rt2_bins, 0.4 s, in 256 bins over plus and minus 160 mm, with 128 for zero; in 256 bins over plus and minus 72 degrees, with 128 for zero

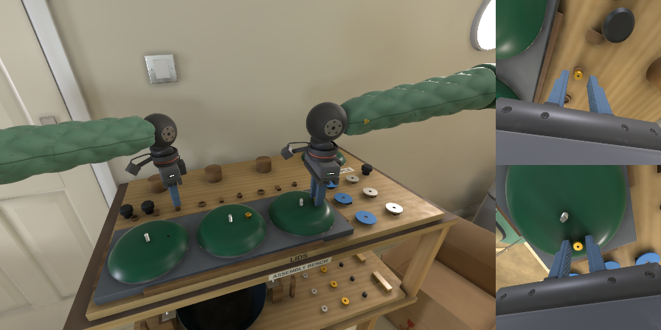R 610 -114 82, 0 1 -100, 98 -18 -1, 24. L 766 255 62, 0 0 -100, 99 17 0, 30. Base. Camera 182 187 455, 85 -23 -47, -28 -96 -4

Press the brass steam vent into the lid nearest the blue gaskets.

0 128 127 140 128 128 128 200 128 128 128 128 128 128 185 128 128 128
